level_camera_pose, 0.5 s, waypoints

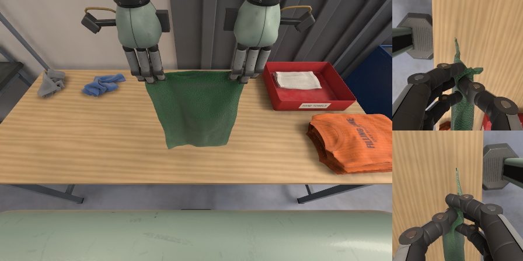R 107 249 318, 0 100 0, 0 0 -100, 4, tips 0 -9 144, 23 -6 143, 0 13 147, -23 2 146. L -101 251 317, 0 100 0, 1 0 100, 3, tips 0 11 144, 23 0 145, 0 -10 146, -23 2 145. Base. Head 0 57. Camera 1493, 0 84 54, 100 0 0
R527562330500600500500500400004t500500500i500500500m500500500r500500500 L475563329500600500501500600003t500500500i500500500m500500500r500500500 B500500500 E500500

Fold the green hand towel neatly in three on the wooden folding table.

R526562321500600500500500400000t500510495m500492498r500496498 L474563321500600500501500600000t500489495i500502498m500507497r500504498 B530498499
